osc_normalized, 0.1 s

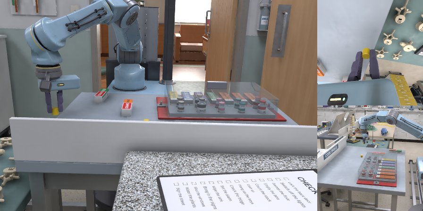R 694 -154 921, 0 0 -100, 45 -89 0, 17. Base. Camera 1495 142 1189, -95 0 -30, -1 100 3

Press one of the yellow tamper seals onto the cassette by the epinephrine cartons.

[-0.010, 0.035, 0.144, 0.000, -0.002, 0.014, 0.63, 0.000, 0.000, 0.000]
